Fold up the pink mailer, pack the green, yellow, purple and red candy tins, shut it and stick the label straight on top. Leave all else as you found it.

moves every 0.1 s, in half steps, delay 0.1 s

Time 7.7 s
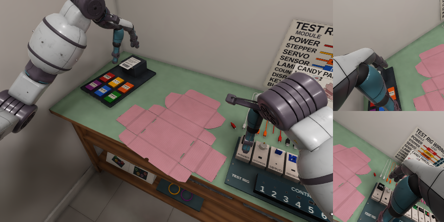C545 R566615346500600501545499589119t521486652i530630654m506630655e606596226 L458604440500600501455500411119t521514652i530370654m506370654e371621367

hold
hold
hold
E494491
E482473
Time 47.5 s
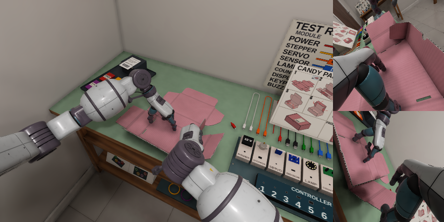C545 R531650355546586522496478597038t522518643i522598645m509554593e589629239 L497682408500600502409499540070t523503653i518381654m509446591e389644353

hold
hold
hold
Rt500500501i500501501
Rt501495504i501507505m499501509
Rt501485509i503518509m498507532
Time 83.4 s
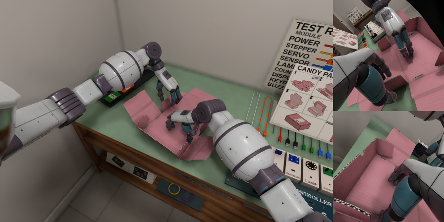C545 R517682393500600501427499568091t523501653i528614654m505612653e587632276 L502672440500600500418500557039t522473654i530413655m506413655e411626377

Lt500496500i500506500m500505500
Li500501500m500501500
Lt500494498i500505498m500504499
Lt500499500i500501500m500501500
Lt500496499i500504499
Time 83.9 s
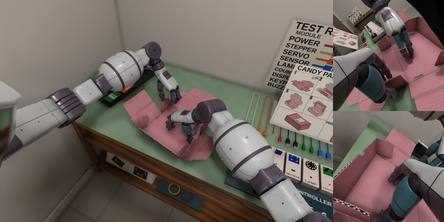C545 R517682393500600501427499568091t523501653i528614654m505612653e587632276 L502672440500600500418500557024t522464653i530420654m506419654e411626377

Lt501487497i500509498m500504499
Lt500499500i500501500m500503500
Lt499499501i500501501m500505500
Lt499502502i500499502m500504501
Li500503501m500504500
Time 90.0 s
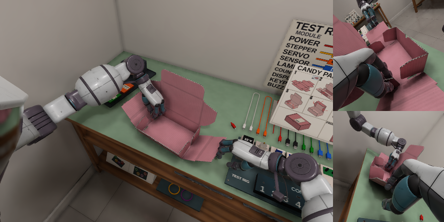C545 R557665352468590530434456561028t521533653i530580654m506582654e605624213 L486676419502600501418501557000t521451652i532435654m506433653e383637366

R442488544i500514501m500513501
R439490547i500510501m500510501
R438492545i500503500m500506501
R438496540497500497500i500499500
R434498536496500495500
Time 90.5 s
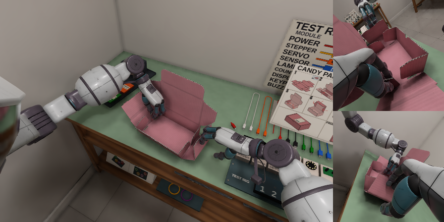C545 R541661362468590529434457561054t521522653i530596655m506597655e603628226 L486676419501600501418501558000t521451652i532435654m506433653e383637366

R434502534497500497500m499500500
R435512531497500499500m499499500e487514545
R439528525m500498500
R447536518i500502500m500497500
R456532504499504498500i500504501
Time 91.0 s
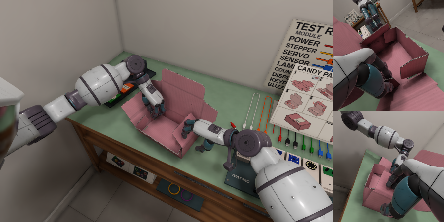C545 R525663370470591527433459562051t521522653i530590654m505596655e599632237 L486675419501600501418500558000t521451652i532434654m506433653e384637366

R466522489496510495500i500506501m500499500
R474514482493516494500i501505501
R480512482492520495500t500498500i500502500m501501500
R480512482492522497500
R480512482494524496500t500498500m502500500
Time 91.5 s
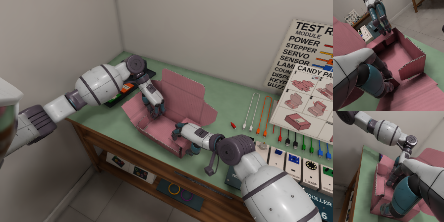C545 R517665366477593528441463572056t521521653i530597655m505597654e598635233 L486675419501600501418500558000t521451652i532435654m506433653e384637366

R478512483494526496500t500498500i500501500
R477512483494528496500t500498500m501500501
R477512483494528496500t500497500i501503500m501500501
R477512485495528498500t500498500i500501500
R482514492497526499500t500499500m501497500
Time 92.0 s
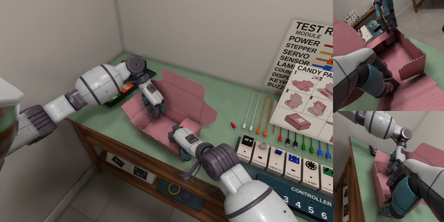C545 R512665362486594531461466586062t521518653i530599655m506601655e588647227 L486675419501600501418500558000t521451652i532434654m506433653e384637366

R484516497500524500500
R485516499503524501500m501495500
R485516499503526501500m501494500
R484516502502528499500
R486516503502528499500t500501500i500499500m500496500
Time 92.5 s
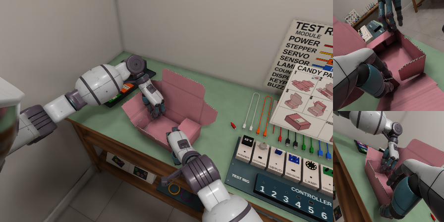C545 R508666361492592538484461591062t521517653i530599655m506601654e571661222 L486675419501600501418500558000t521451652i532434654m506433653e384637366

R489518506504526499500m500499500
R495520510508522499500t500505500i500496500m500498500
R499520513510520498500t501512499i500493499m500497500
R502520516510518498500t501516498i500490499m500496500
R510520522506510498500t501516497i500489498m500494500
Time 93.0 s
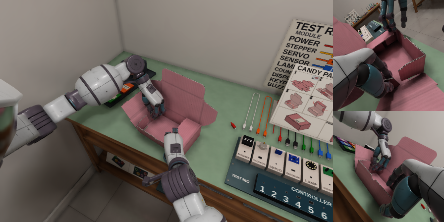C545 R506667363501588548504452588051t522525653i530593654m506598653e552672217 L486675419501600501418500558000t521451652i532435654m506433653e384637366

R518518525504500499500t499494501i500503501m499500502
R523518528502496499500i500507501m499499502
R525520527498496501500t499489502m499498502e529488515
R517522521487496501500i500511502m500495501
R511526517477498500500t500502500i500507502m500500501
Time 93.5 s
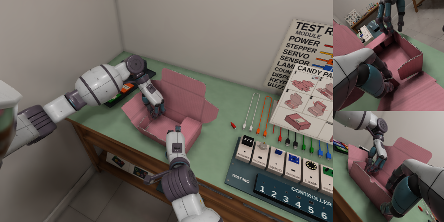C545 R509667367502585553503447585046t521523653i530584653m505596654e555671217 L486675419502600501418501557000t521451652i532434654m506434653e383637366

R508532516469498503500t500502500i500511502m501495501
R509538518465498505500i500509502m501500501
R509546518461498504500t500505499i500506501m501499501
R510554515458500503500t501509498i500502501m501498501
R514562514456504504500t501516497i500497500m501495502
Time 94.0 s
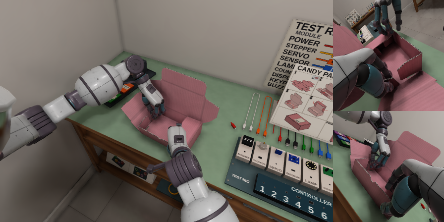C545 R510666368501594534501466594041t521527653i530581652m505595651e562667233 L486675419502600501418501557000t521451652i532434654m506434653e384637366

R518570508457506506500t501515497i499496500
R523578504457510506500t502519495i499493499m500491504
R525582499460510507500t501512497i499497500
R505506509498500501500t500504500i500500501m499492508 L505508509498500501500
R505506509503500501500t499497502i500505502m498494509
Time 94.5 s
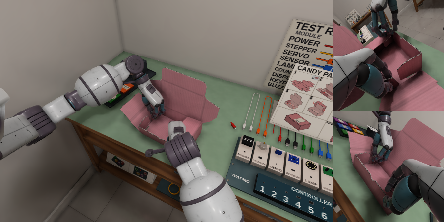C545 R510666369503598519504481598020t523543650i529573651m507594646e562667242 L486675419502600501418501557000t521450652i532434654m506434653e384637366

Rt499491502i500510502m499496504
Rm500497502
Rt499495501
Rt499492502i500510503m500497502
Rt499495502m500502502
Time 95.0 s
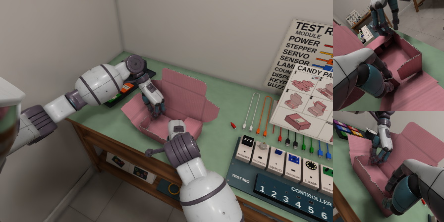C545 R511665370503597522504478597026t522537652i529578652m506589653e561667243 L486675420502600501418501557000t522451652i532434654m506433653e384637366

R506518500499500503500i500504501m499500501 L503512501497500503500
R507514502506498504500t500497500i500501500m499498502 L503514503495500504500
R509508501513498506500m499499502 L503514503493500505500
R507506497517500504500m500499502 L504516505491500505500
R507504495518502502500t500497500i500503500m500504502 L504518505493500505500
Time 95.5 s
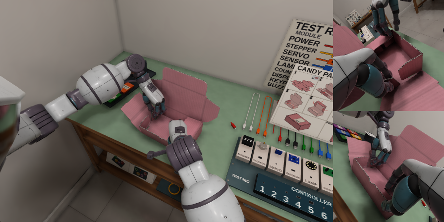C545 R511665370501595530503470595035t521530653i529586655m506585654e561667236 L486675420501600499418501557000t522451652i532434654m506434653e386636367

R504502494517502500500t500499500i500501500m500502501 L504520505494500507500
R506504498513502499500t500496500i500503500m500505501
R507506502506504500500t501500500i501500500m500502500
R506510504503506501500t500497500i500503500m500505500
R505510507t500499500i500501500
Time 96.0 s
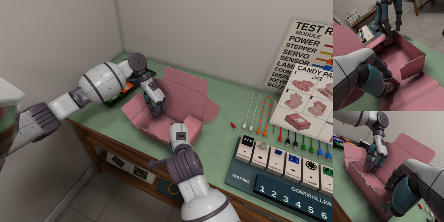C545 R512664370502591541506459591041t521527653i530588655m506590655e558669229 L487675420499600496418502556000t522451652i532434654m506434653e387636368

R505508507500504500500t500496500i500504500m500505499
R507508506500504500500t500498500m500502499
R505510507500504500500t500495501i500505500e497500499
R505508507499504498500m500499500
R505508507t500493500i500506500m500502500
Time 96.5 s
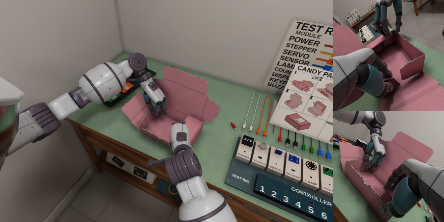C545 R513664371503591542510458590051t522523653i530594655m506594654e557670229 L487675420499600496418502557000t522451652i532434654m506434653e387635368

R504508505500502500500t500499500i500504500m500501500
R504508505500504500500t500498500m500504501
R504508505t500496500i500503500m500507500
R504508505500502500500t500493500i500506500m500512500
Rt500493500i500506500m500512500
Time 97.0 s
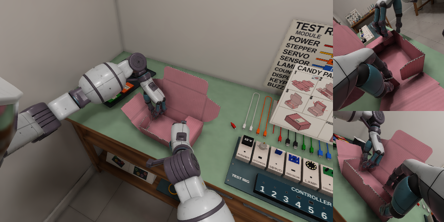C545 R514665371505591542511458590061t521517654i530599655m506599654e556671229 L487675420499600496418502557000t522451652i532434654m506434653e387635368

Rm500507500
Ri500503500m501500500
Rm500497500
hold
hold
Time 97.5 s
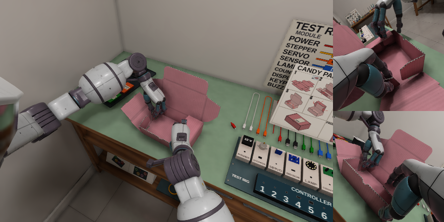C545 R514666371505590542512457590074t521512654i530605655m506606654e555671228 L487675420499600496418502557000t522451652i532434654m506434653e387635368

R500504506m500499500
R501504508
R500504506i500499500m500499500
hold
L501520502
Ri500498500m500498500
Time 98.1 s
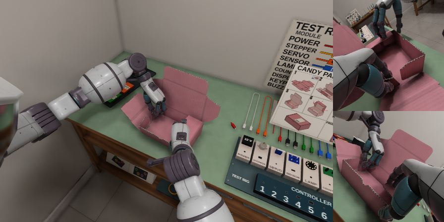C545 R514666372505590542512457590073t521511654i530605655m506605654e555671229 L487675420499600496418502557000t522451652i532434654m506434653e387635368

R502506506500496500500t500499500i499500500m500499500
R505506509500494500500t500507500i500495500m500497500
R507506508502492499500t501519498i500488499m500494499
R507506508506490500500t501524497i500484499m500492499
R507506506509488501500t502530494i500480497m500490498
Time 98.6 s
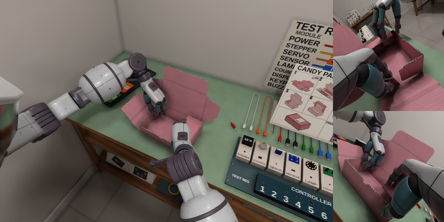C545 R515666373503589545506455589052t522525653i530595654m506599654e559669228 L487675420499600496418501557000t522451652i532434654m506434653e387636368

R508504505509488501500t502524495i500485498m500492499
R506504504504492500500t501518495i500486497m500489499
Rt500506499i500493499m500491500
Rt499496502i500500501m500494501
Rt498489503i500506502m500500501
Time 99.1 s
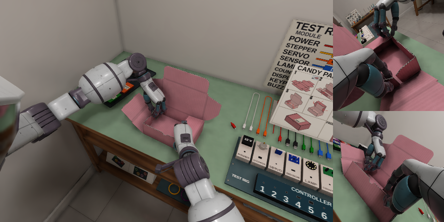C545 R515666374500587549501451587017t523544649i530578652m506585653e563667225 L487675420499600496417502556000t522451652i532434654m506434653e387636368

Rt499493503i500503502m500499501
R501508504496500500500t500502499i500498499m500501500
R502510506494500500500t501507497
R504512505494500500500t501506497m500501499
R504512505494500500500i500500499m500502500
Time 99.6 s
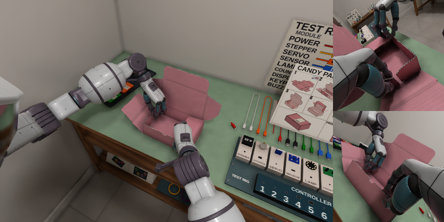C545 R515667374500589546501454589020t523542649i530579652m506586653e563666227 L487675420499600496418502557000t522451652i532434654m506434653e387636368

R502512506492500501500t500501500i500502500m500502500
R503512507492500501500t500498500i500504500m500504500
R507512508489500500500t499487503i500509502m500509501
R512510508485498499500t499477504i500514503m500515502
R512508510483498500500t498471503i500514502m500517502
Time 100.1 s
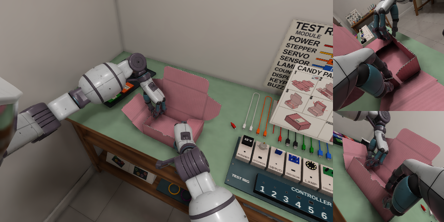C545 R516669374500592538500462592040t523531652i530588654m506595653e566665231 L487675420499600496418502557000t522451652i532434654m506434653e387636368

R510508509484500502500t498475501i500510501m500514501
R510508509484500502500t499488500i500506500m500509501
R510508509483500500500t500501500m500504501
R512506508483500500500t500507500m499500501
R509506507485500501500m499497500
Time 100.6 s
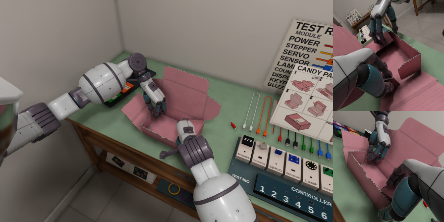C545 R519671375500597525500475597071t521513653i530599654m506609655e569662240 L487675420499600496418502557000t522451652i532434654m506434653e387636368

R507506506490500502500m499496500
Rt500500501m499500500
Rm500496500
Rm500495500
R505506502497498499500t500499500
R507512497493486498500
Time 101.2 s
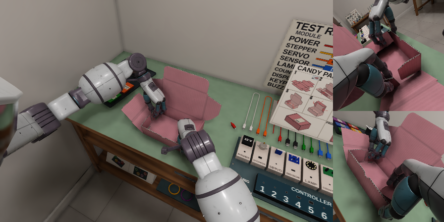C545 R519671376500598521499479598070t522514654i530599654m506609654e570661242 L487675420499600496418502557000t522451652i532434654m506434653e387636368

R511516489487476501500
R512518487485470501500
R512522487485468499500m500492500
R516524492487468501500m500492500e548458508
R519526495487468501500t500514498i500491499m500493500e543460507
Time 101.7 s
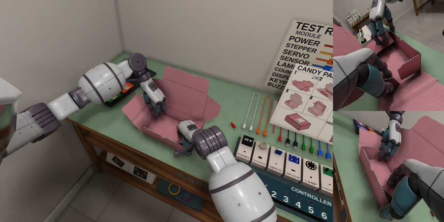C545 R521672373498599514471486595073t522513654i530599654m506614654e582651243 L487675420499600496418502557000t522451652i532434654m506434653e387636368

R520526497487468501500t501523497i500485498m500490500
R518528497487468501500t501516498i500490499m500491500
R521532499487466499500t500502500i500493500m500493501
R523534504486466497500t498495501i500495500m500495501
R523536504483466496500t498492501i500496500m500496501
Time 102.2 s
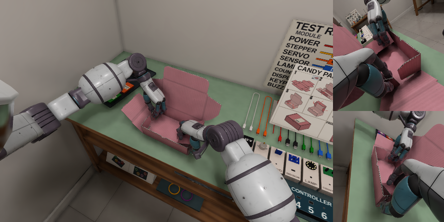C545 R525672373495599511443488581061t523525652i530600654m506613654e590642246 L487675420500600496418502557000t522451652i532434654m506434653e387636368

R524540506483468496500i500495500
R522540509485468493500
R523542510486468490500t500499500
R523544510485468489500
R523544510485470489500
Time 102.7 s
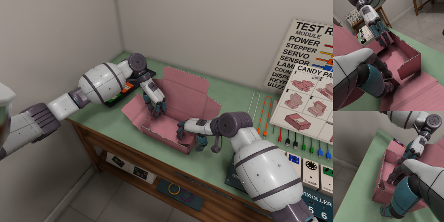C545 R528673375494600506420491559070t522519653i531606654m505613654e591637255 L487675420500600496418502557000t521451652i532434654m506434653e387636368

R520544507488482490500
R516544503489494489500
hold
hold
hold
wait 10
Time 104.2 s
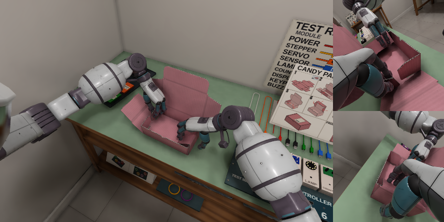C545 R529673376493600505415492552071t522519653i531608654m505613654e591637258 L487675420500600496418502557000t521451652i532434654m506434653e387636368

hold
hold
hold
hold
hold
hold
hold
hold
hold
hold
hold
hold
hold
hold
hold
hold
hold
hold
hold
hold
hold
hold
hold
hold
hold
hold
hold
hold
Lt506466484
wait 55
R506524500488504485500 L501520504
R502504499487508482500 L501522504
R496486500486512480500
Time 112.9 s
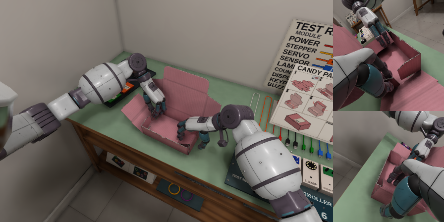C545 R529672376497600501416496554071t522519653i531607654m505613654e591636260 L487675420500600496418502557000t522450652i532434654m506434653e387636368

R491474499485516482500 L501524502t504467484
R488470496485522482500
R483474496485528482500t500502500i500493500m500497500
R479480495488532485500t500504500i500494500m500496500
R480486497492534490500t500506500i500494500
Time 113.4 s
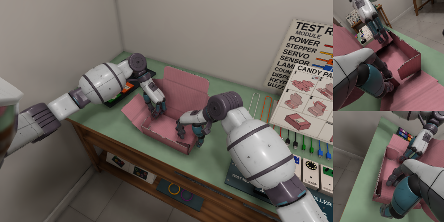C545 R525664374510599488431515571060t522520653i530593655m505608654e591631267 L487675420500600496418502557000t522450652i532434654m506434653e387636367

R483496496497534497500t500507499i500495499m500495500
R485504495503534501500t500507499i500494499m500495500
R485508495505536502500t500508499i500494499m501494500
R485508495505536502500t500507499i500494499m501494499
R485510495508534503500t500507499i500495499m500494499
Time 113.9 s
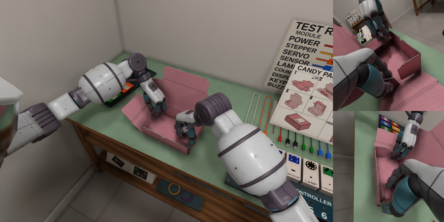C545 R521663372505599488459513590041t522531652i530584653m506601654e589636264 L487675420500600496418502557000t522450652i532434654m506434653e387636367

R487512494512532504500t500507499i500496500m500494500e494524468
R490514495519528506500t500507499i500497500m500495500
R492516497526524505500t501507499i500497500m500495500
R493518494529520504500t499490502i500508501m500493500
R495518493532518505500m500493501
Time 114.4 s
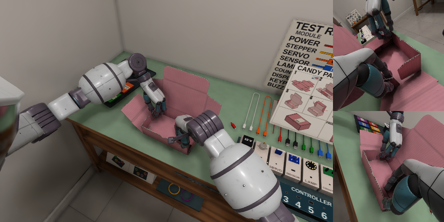C545 R517664371499600507484493598028t521539651i530581653m506593654e587644251 L487675420500600496418502557000t522450652i532434654m506434653e387636367

R494524496532518505500t500485503m500494501
R495532498527516505500t502485503m500495501
R500536504520512503500t503484503
R506538515511506502500t505483503m500498500
R511542524505502502500t507483503
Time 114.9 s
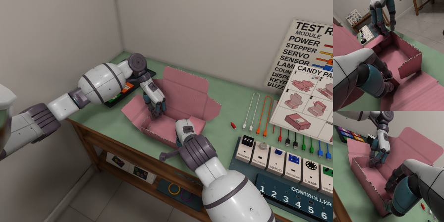C545 R517663371499596529496471596035t518532651i530589654m506586655e582652240 L487675420500600496417502556000t521450652i532434654m506434653e387636367

R514544527503500503500t507483503m500501499
Rt507485503m500502500
R509548518
Rt503492502m500502500
Rt501502501i500498500m500501500
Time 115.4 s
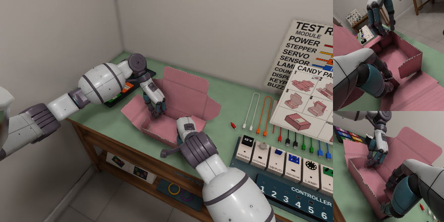C545 R518662373499596528497472596043t522524653i530589654m506587654e582651242 L487675420500600497417502556000t521450652i532434654m506434653e387636367

R505548513t500509499i500495499m500499499
R504536505t501515498i500491499m500496499
R501524497
R492512490t504503501i500497500m500499500
R486506486t503497502i500502500m500501500
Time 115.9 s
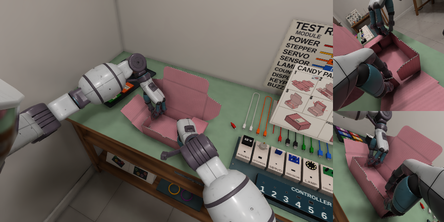C545 R517664370498596529497471596023t520539650i530581653m506585653e582652239 L487675420500600496417502556000t522450652i532434654m506434653e387636367

R488518490t501494502i500504501m500502501
R492530495t500491502i500506501m500502501
R500532504t500490501i500506501m500503501
R505532509t500493501
R501494504500500500500 L501504504500500500500
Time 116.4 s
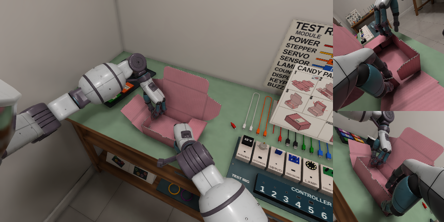C545 R515667369498595531497468595040t521528653i530588654m506589653e580654235 L487675420500600496418502557000t522450652i532434654m506434653e387636368

Rm499502502
R501498502
hold
hold
R498512507506498500500
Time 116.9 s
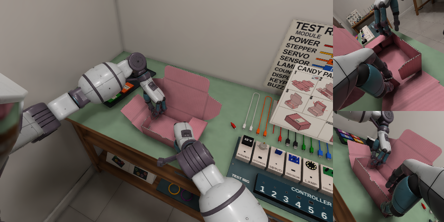C545 R515665369498595532497468595042t521527653i530589655m506590655e580654235 L487674421500600497418502556000t522450652i532434654m506433654e387636368

R496518512511498500500
R501516515509498501500m500500501
R507512519
R512508521
R512508521m500499500
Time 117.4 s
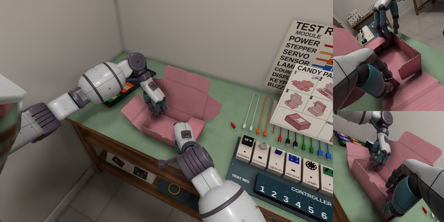C545 R515666373498593538495462592042t521527653i530589655m506590655e579655234 L487674421500600497418502556000t522450652i532434654m506433654e387636368

hold
R502504506m500500499
hold
hold
hold
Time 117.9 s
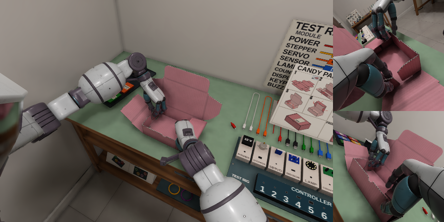C545 R516667375497593537496463593042t522526653i530589655m506589654e579655235 L487674421500600497418502556000t522450652i532434654m506433654e387636368

hold
R501502504500488500500 L500512500
R500500504500478500500 L500514500
R500500506500474500500 L501514497
R500502506501474502500e546452508 L501516497
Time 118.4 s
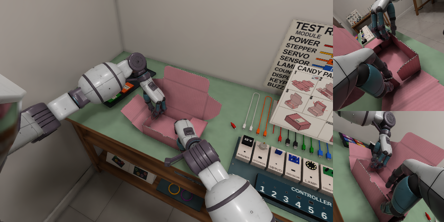C545 R516667375493593537483463591043t522526654i530589655m506589654e585649236 L487674421500600497417502556000t522450652i532434654m506433654e386636367

R502500506501482502500t499502499
hold
hold
hold
hold
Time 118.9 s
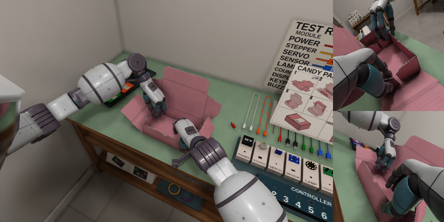C545 R516666376490593537477462589043t521526653i530589655m506590654e589645237 L487675420501600497417502556000t522450652i532434654m506433653e386636367

R501502502t499502500
R500502500
R500500500
Rt500502500
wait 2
R498480494t500497500i500504500m500503500
